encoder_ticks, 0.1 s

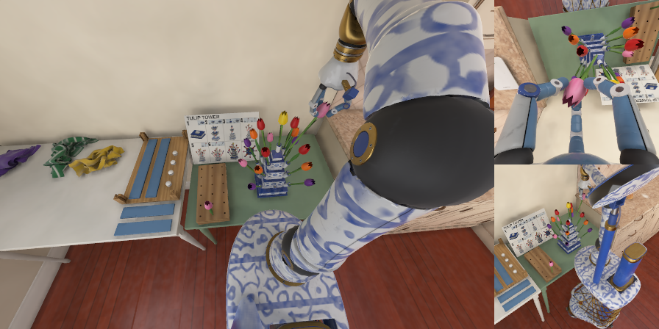R joints -23 0 -40 87 -1 90 -71, 411 -109 550, 4 -2 -100, 58 81 1, 29, tips 0 -23 146, 18 11 146, -20 11 146. Torso joints 593. Base. Camera 11 146 866, 57 -4 -82, -7 -100 0
1785,2045,1594,3044,2041,3074,1239,29,0,-23,146,18,11,146,-20,11,146,593,0,0,2048

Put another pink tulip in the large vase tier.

1833,2095,1560,3092,2092,3000,1178,14,0,-15,143,9,6,142,-10,4,141,593,0,0,2048
